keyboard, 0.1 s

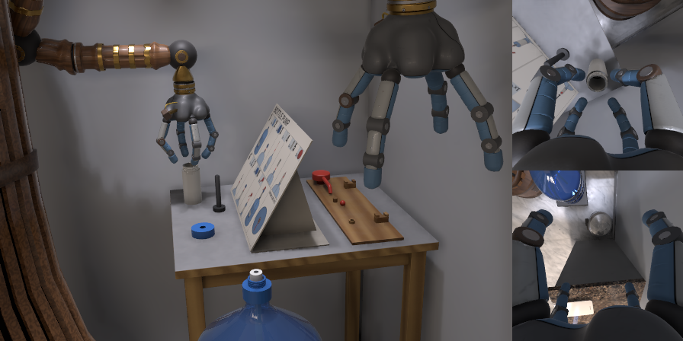R 203 220 733, 6 100 6, 78 -1 -62, 195, tips 0 -110 179, 109 0 179, 0 109 179, -109 0 179. L -207 461 1527, 0 100 0, -92 0 -40, 70, tips 0 45 179, 45 0 179, 0 -45 179, -45 0 179. Base. Camera 605, -1 32 95, 100 3 0

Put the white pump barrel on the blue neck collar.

L> a1 f7
